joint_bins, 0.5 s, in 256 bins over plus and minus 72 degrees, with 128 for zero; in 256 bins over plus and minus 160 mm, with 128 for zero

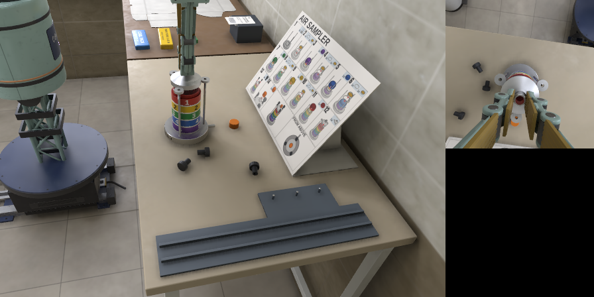R joints 48 37 100 0 43 -49, 549 -588 217, 0 0 -100, -1 100 0, 21. Torso joints 151. Base. Camera 430 -1359 632, 22 72 -66, 97 -23 7

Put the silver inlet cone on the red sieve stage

128 129 128 128 126 128 15 128 128 128 128
